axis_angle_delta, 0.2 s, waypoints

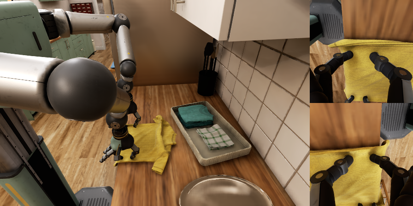R 387 -43 929, 0 9 -100, -100 2 0, 30, tips 0 -24 144, 23 102 129, 0 23 146, -23 98 133. L 385 160 937, -1 -8 -100, 100 -2 -1, 30, tips 0 25 145, 23 -103 129, 0 -23 147, -23 -103 129. Base. Camera 524 -529 1524, 0 84 -55, 100 -3 -4

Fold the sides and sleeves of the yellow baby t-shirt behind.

right position: -0.1 0.0 -0.2; rotation: 0.00 0.92 0.39 0.3; gripper: 3.1; thumb: 0.0 -0.1 0.1; index: 0.0 0.0 0.0; middle: 0.0 0.0 0.0; ring: 0.0 0.4 -0.4
left position: 0.0 0.0 -0.2; rotation: -0.70 0.54 -0.46 0.1; gripper: 3.0; thumb: 0.0 -0.1 0.0; index: 0.0 0.0 -0.1; middle: 0.0 0.1 0.0; ring: 0.0 0.0 0.0
